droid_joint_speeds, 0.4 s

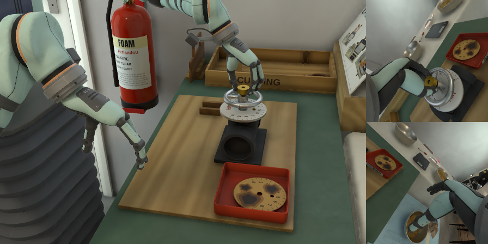R joints 31 32 -20 131 76 -140 97, 427 -177 236, 0 0 -100, 100 0 0, 81, tips 13 -10 103, 18 89 104, 3 90 105. L joints 43 54 -42 105 65 -82 67, 527 225 174, 0 1 -100, -99 14 0, 22, tips 13 -21 105, 18 -56 106, 3 -55 105. Torso joints 312. Base. Camera 742 -618 599, -35 79 -51, 92 38 -5

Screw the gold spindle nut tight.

[0.00, 0.00, 0.00, 0.00, 0.00, -0.01, 0.01, 0.00, 0.000, 0.000, 0.000, 0.000, 0.000, 0.000, 0.000, 0.000, 0.000, 0.12, 0.07, 0.03, -0.62, 1.56, 0.46, -2.99, 0.92, 0.000, 0.000, 0.000, 0.000, 0.002, -0.001, 0.000, 0.003, 0.001, 0.000, 0.000, 0.000, 0.000]
